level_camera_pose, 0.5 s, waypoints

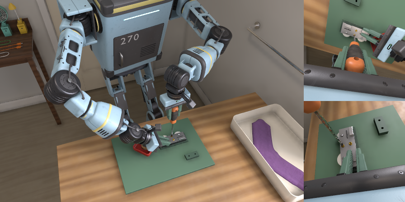R 57 896 617, 72 65 25, 33 0 -94, 10. L 83 755 656, 0 100 1, -90 0 -43, 31. Base. Camera 942, -1 72 70, 100 1 0
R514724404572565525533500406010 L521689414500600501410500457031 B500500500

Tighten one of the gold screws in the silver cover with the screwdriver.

R514724404572565525533500406000 L520689413500600502502502400000
